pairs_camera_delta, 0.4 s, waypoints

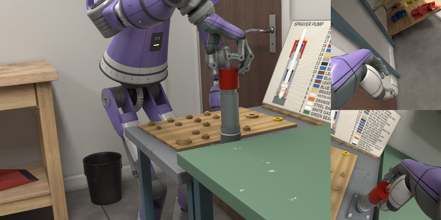R 150 -94 1026, 6 97 22, 100 -7 4, 41, tips 14 18 125, 24 75 125, 6 74 126, -10 41 66. L 318 271 1807, 7 97 22, -61 -13 78, 34, tips 15 -22 124, 21 -72 125, 4 -71 126, -12 -72 122. Base. Camera 1121, -7 -97 -22

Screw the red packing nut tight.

R: position x=-1 y=+0 z=+1 rotation rx=+3.2 ry=+46.0 rz=+10.0 grip=-17 thumb thumb_x=+4 thumb_y=+23 thumb_z=-5 index index_x=-2 index_y=-13 index_z=-2 middle middle_x=+0 middle_y=-12 middle_z=-3 ring ring_x=+0 ring_y=+0 ring_z=-5 | L: position x=+0 y=+0 z=+0 grip=+1 thumb thumb_x=+0 thumb_y=+0 thumb_z=+0 index index_x=+0 index_y=+1 index_z=+0 middle middle_x=+0 middle_y=+0 middle_z=+0 ring ring_x=+0 ring_y=+0 ring_z=+0 | base forward=+0 left=+0 turn_left=+0.0
